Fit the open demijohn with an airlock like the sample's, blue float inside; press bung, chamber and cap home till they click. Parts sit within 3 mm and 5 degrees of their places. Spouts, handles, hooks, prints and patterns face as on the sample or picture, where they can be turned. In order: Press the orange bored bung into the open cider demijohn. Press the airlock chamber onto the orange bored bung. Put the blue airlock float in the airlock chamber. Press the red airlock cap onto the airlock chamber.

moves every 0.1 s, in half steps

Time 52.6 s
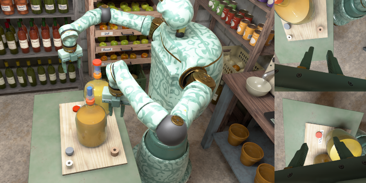C542 R426706515498600505583499555066e464652576 L493694427499600500600501493034e536645370

R473566478502564504500 L524524491
R476568477502564504500
R481570477502564504500
R487572479503564502500 L502500501
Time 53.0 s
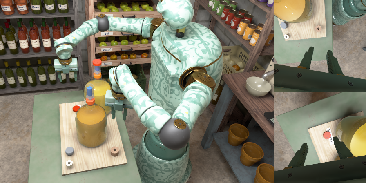C542 R422721510500600508599499512066e462661567 L495696426500600500600500493034e538647368

R493576480503566502500e499560461
R498580480503564502500
R506586481503564502500 L500498500
R515588481502564501500
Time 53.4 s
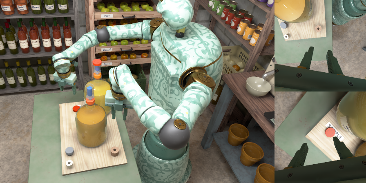C542 R422739506504599510594500465066e462673558 L495696426500600500600500493034e538647368

R523586483502560501500
R531582486502552501500
R532568488502542501500
R528550491502530501500
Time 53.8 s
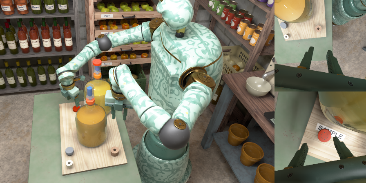C542 R427755503508599509576500435066e465685555 L495696426500600500600500493034e538647368

R519530495500518500500
hold
R503502499
hold
hold
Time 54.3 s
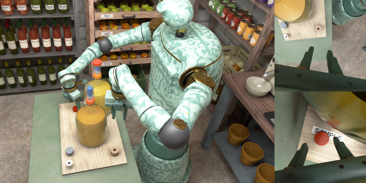C542 R429757502509599509572500431066e467687554 L495696426500600500600500493034e538647368

R504510500
R507522499
R507532499
R503532499
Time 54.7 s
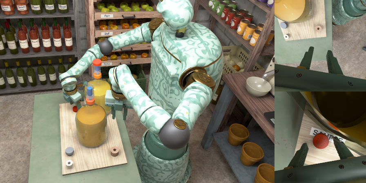C542 R430762502509599509572500431066e467690554 L495696426500600500600500493034e538647368

R503528499
R502518501
R502508501
hold
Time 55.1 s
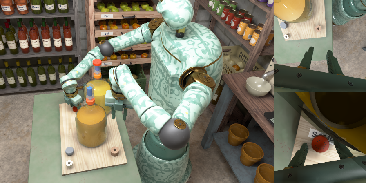C542 R430766502509599509572500431066e468692552 L495696426500600500600500493034e538647368

hold
hold
R500500500500500500465
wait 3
R502496501
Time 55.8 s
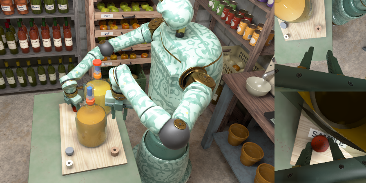C542 R430766502509599509572500431043e468692552 L495696426500600500600500493034e538647368

R502480501
R500458500
R495432497
R488414493
